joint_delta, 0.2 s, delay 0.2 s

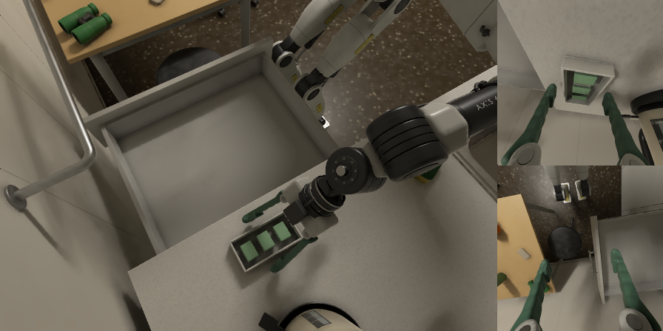R joints 167 1 -91 97 -84 43 -172, 433 17 393, 0 0 -100, 0 100 0, 124. L joints 119 76 -86 88 -52 -8 98, 695 621 173, 63 0 -78, 1 100 0, 98. Torso joints 361. Camera 776 689 805, -20 -33 -92, -87 50 0

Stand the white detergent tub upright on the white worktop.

L551533550559397499531525
